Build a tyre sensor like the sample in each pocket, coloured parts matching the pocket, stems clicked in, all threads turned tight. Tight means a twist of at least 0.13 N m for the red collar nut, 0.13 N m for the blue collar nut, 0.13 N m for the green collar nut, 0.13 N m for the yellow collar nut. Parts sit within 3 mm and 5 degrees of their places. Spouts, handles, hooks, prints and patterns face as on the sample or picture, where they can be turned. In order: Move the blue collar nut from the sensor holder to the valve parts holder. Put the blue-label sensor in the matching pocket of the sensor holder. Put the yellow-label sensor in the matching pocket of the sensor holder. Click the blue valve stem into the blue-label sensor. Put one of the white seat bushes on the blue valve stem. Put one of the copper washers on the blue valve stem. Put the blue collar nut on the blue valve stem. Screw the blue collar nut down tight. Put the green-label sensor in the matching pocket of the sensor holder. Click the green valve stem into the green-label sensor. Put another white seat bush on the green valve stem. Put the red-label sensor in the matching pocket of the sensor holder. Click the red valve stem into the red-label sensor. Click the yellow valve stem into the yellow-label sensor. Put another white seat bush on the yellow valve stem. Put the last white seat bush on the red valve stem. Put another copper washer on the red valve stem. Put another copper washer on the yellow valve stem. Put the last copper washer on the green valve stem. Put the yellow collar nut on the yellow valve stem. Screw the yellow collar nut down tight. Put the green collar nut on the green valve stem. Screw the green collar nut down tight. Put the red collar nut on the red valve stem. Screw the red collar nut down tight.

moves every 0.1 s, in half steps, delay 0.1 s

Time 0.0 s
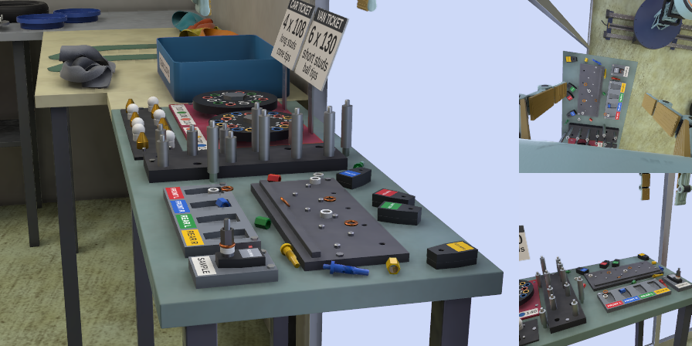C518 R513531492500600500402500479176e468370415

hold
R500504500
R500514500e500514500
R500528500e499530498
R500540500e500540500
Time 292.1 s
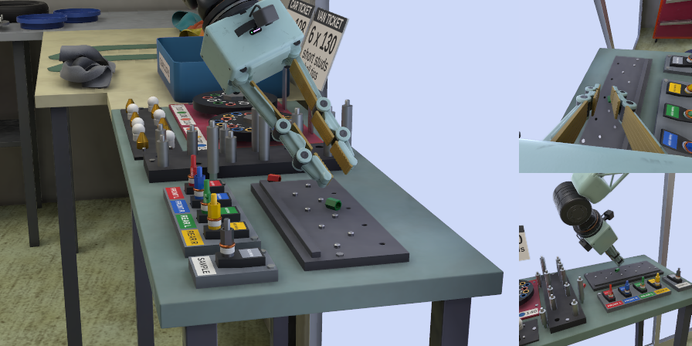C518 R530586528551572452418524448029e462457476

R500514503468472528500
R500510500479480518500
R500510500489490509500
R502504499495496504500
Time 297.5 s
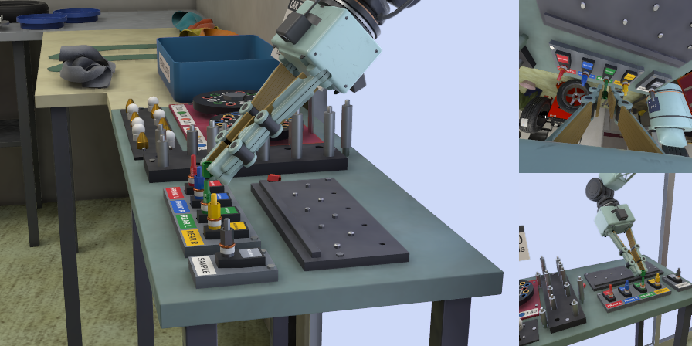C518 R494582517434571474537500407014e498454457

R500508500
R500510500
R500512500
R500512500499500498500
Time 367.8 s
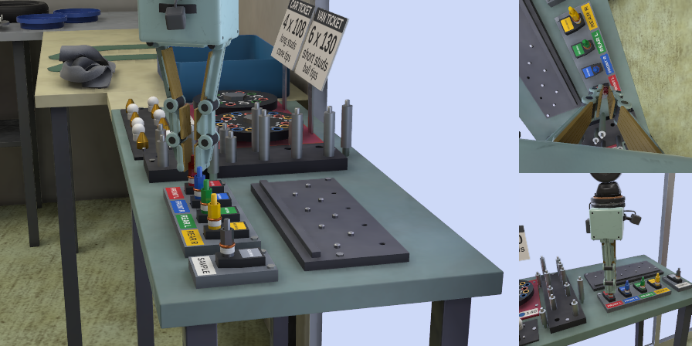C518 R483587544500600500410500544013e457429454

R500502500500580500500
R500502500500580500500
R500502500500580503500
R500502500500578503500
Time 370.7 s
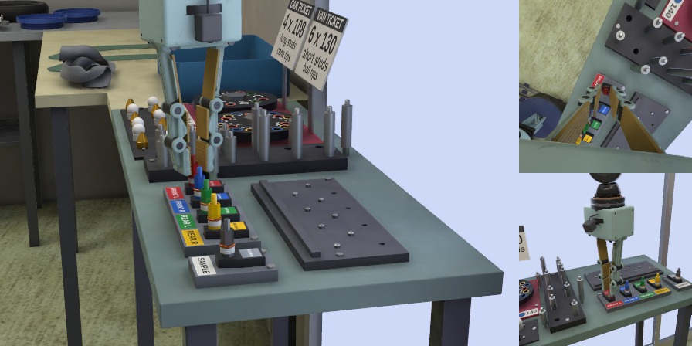C518 R483587544500600500576500565023e457429455

R500500500500422500500
R500500500500420500500
R500500500500420500500
R500500500500422500500
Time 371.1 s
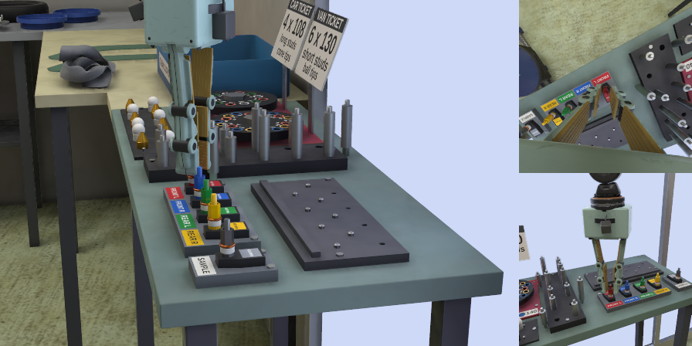C518 R483587544500600500524500597023e457429455

R500500500500422500500
R500498500500420500500
R500498500500420500500
R500500500501420502500
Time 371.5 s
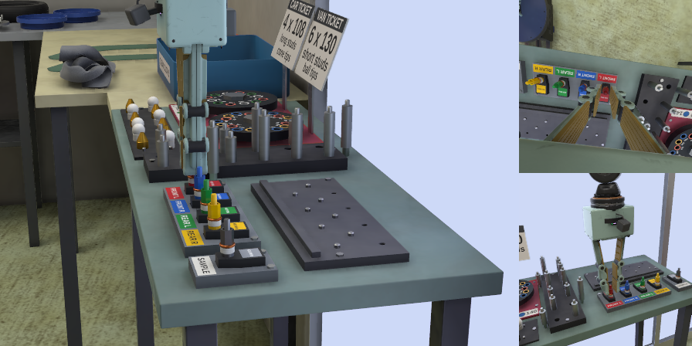C518 R483587544500600500464500593023e457429455

R500500500501420502500
R502500499500422500500
R500500500502422499500
R500500500502420499500
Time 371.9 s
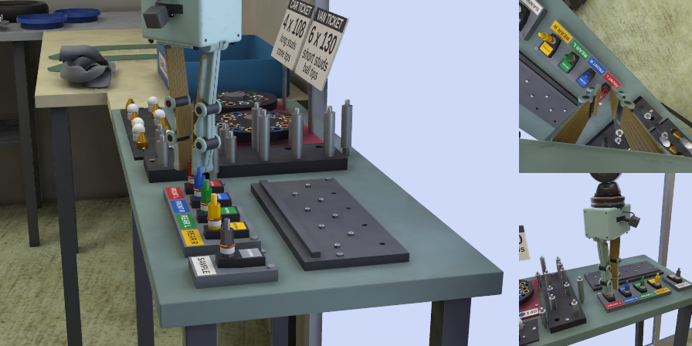C518 R483587544499600500421499561023e458429454

R500498500500420500500
R500500500500420500500
R500502500500420500500
R500500500500420500500
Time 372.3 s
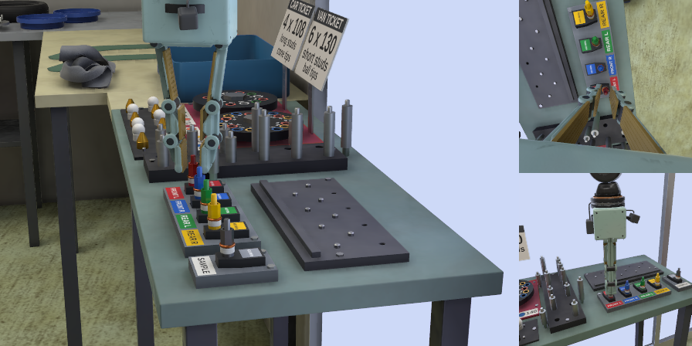C518 R483587544499600500400499504023e458429454

R500500500500422500500
R500500500502422499500
R500500500502420499500
R500498500500420500500
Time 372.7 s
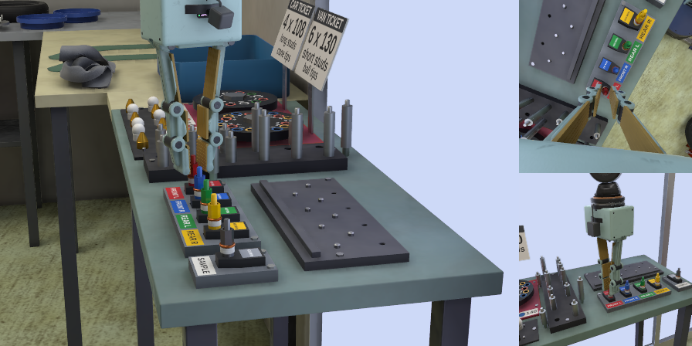C518 R483587544500600500421500439023e457429454

R500498500500422500500
R500500500500422500500
R500500500500420500500
R500500500500420500500
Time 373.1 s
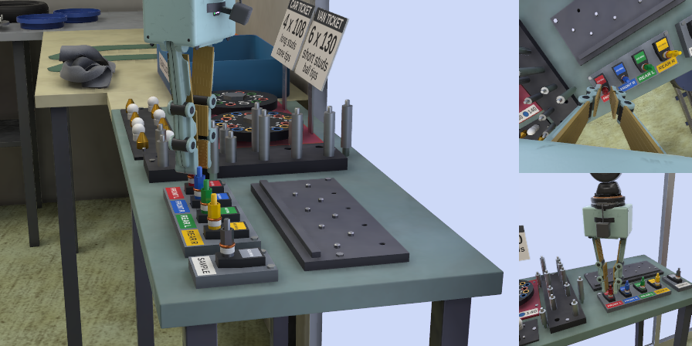C518 R483587544500600500463500407023e458429454

R500500500500420500500
R500500500502422499500
R500500500502426499487
R500500500500452500500
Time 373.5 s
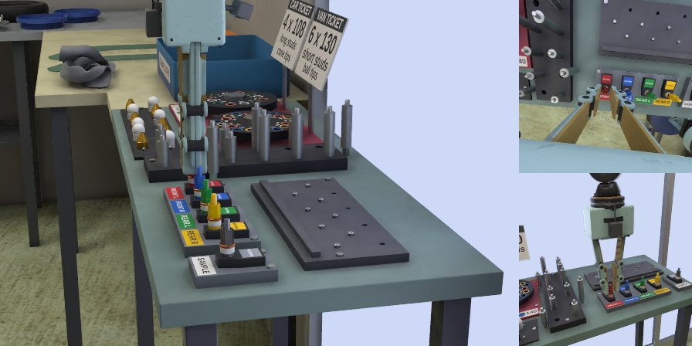C518 R483587544500600500524500403023e457429454

R500500500500480500500
R500500500
hold
hold
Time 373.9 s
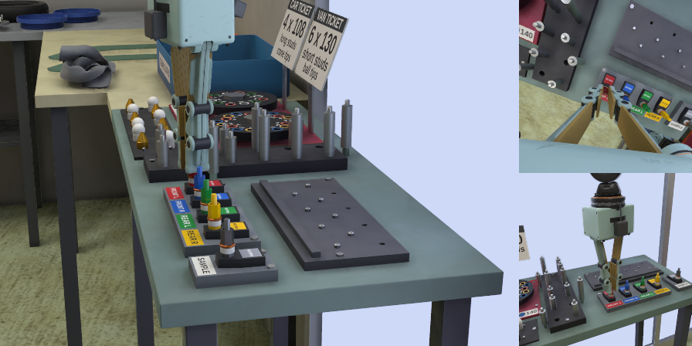C518 R483587544500600500546500411013e457429454

hold
hold
hold
R500500500500534500500
R500500500498568501500
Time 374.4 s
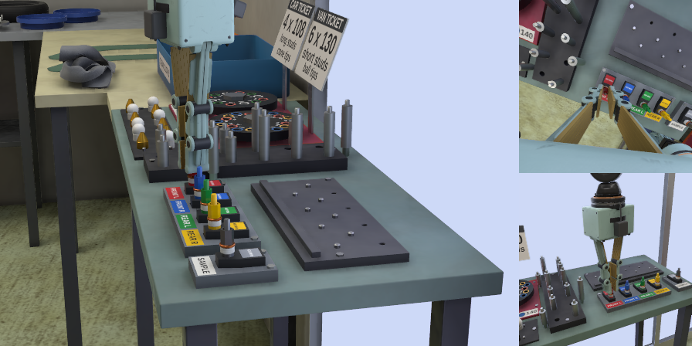C518 R483587544500600500542500409013e457429454

R500500500498580501500
R500500500500580500500
R500500500500578500500
R500500500500578500500
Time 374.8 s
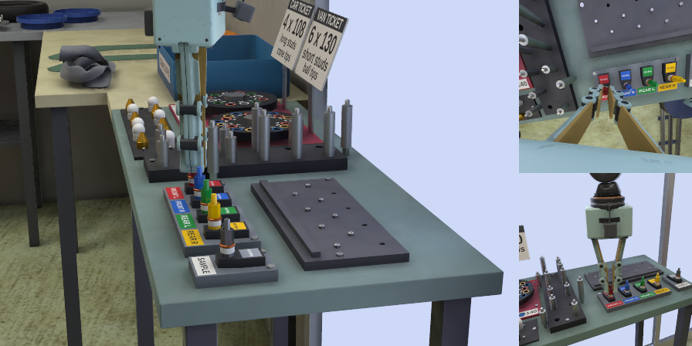C518 R483587544500600500475500403013e457429454

R500500500500580500500
R500500500500580500500
R500500500500578500500
R500500500498578501500
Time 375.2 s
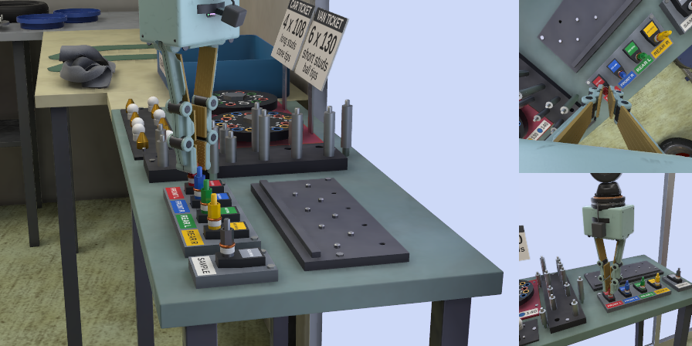C518 R483587544500600501429500430013e457429454

R500500500498580501500
R502500499500580500500
R502500499500578500500
R500500500500578500500
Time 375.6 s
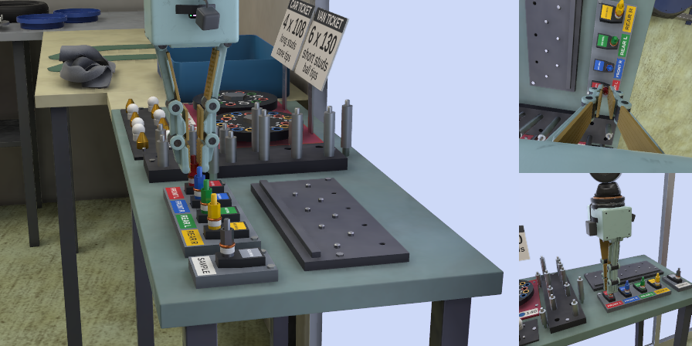C518 R483587544500600500400500491013e458429454

R500500500500580500500
R500500500500580500500
R500500500498580501500
R500500500498580501500
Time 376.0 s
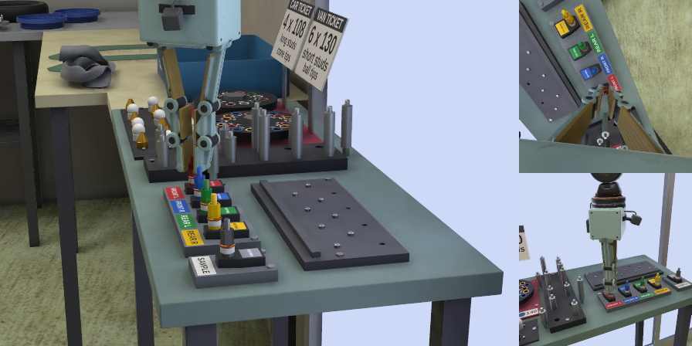C518 R483587544499600500414499551013e458429454

R500500500500578500500
R500500500500578500500
R500500500500580500500
R500500500498580501500
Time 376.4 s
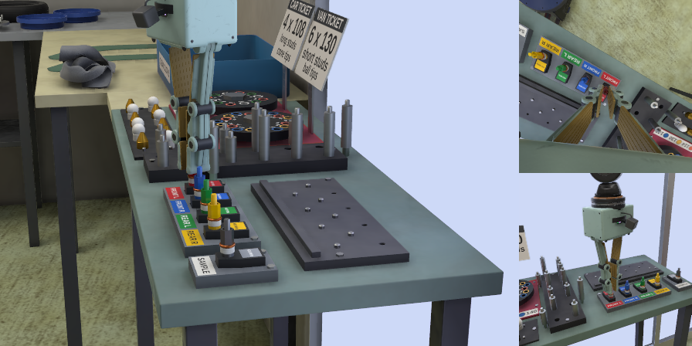C518 R483587544500600500459499591013e457429454

R500500500498578501500
R500500500500578500500
R499500498500580500500
R500500500500580500500
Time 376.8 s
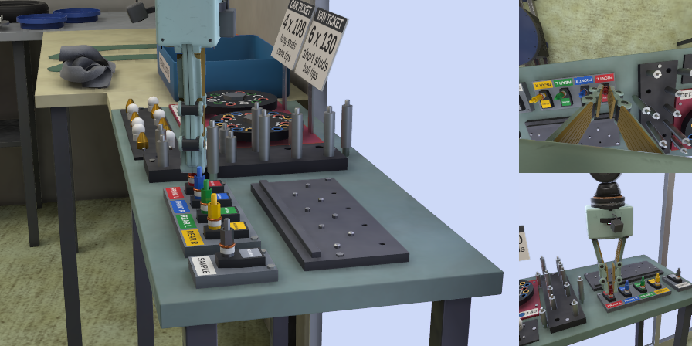C518 R483587544500600500519500598013e458429454

R500500500500580500500
R500502500498578501500
R500500500498578501500
R500502500500580500500
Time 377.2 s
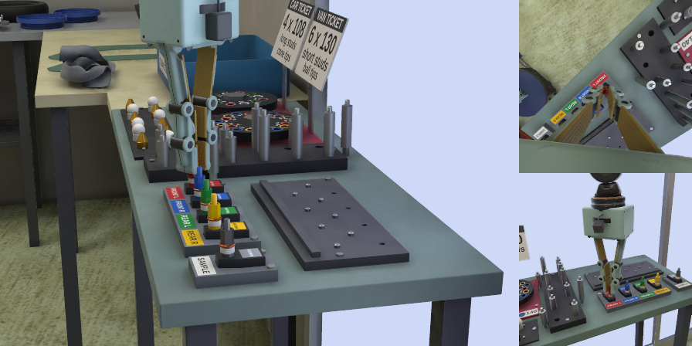C518 R483587544499600500567500574013e458429454

R500502500500580500500
R500500500500580500500
R500500500498580501500
R500502500500574500510
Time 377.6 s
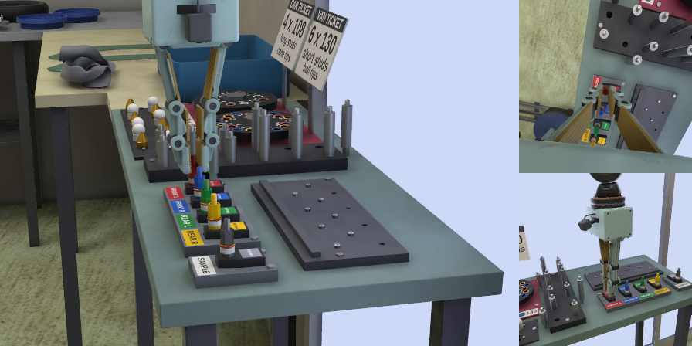C518 R483587544500600500598500521013e457429454

R500502500500546500500
R499500498500518500500
R500500500500506500500
hold
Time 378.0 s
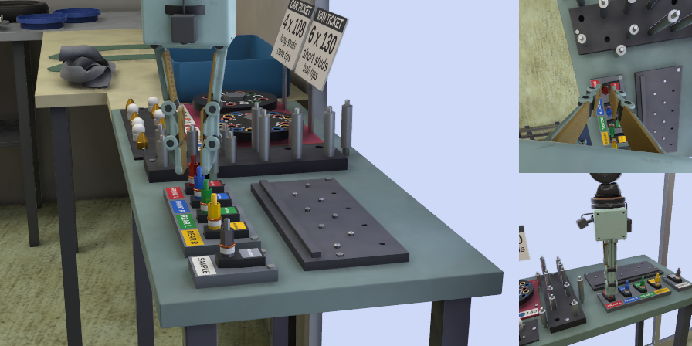C518 R482587543500600500600500491023e457429454

hold
hold
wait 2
R500500500500466500500
R500500500500432500500
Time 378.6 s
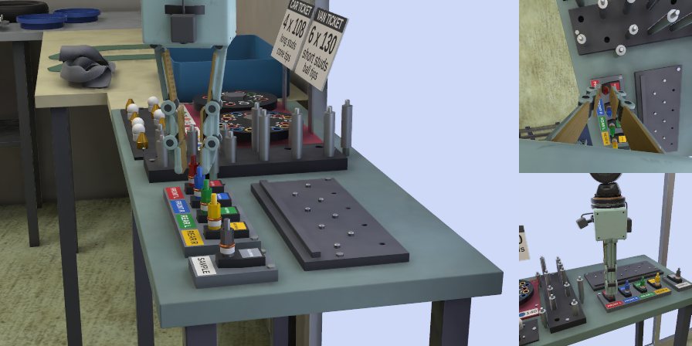C518 R482587544500600500600500495023e457429454

R500500500500422500500
R500500500500422500500
R500500500500422500500
R500500500500424500500
